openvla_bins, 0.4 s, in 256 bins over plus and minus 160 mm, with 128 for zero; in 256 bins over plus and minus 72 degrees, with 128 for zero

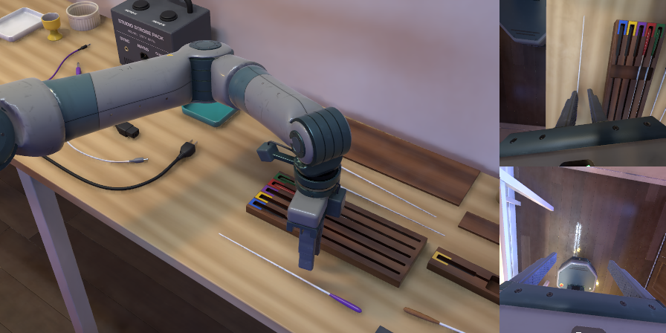R -84 365 518, 1 74 67, -60 54 -59, 128. L 101 149 1030, 1 74 67, 38 -62 69, 24. Camera 859, -1 -74 -67

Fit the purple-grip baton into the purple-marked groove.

128 128 128 128 128 128 255 127 134 127 128 135 135 49
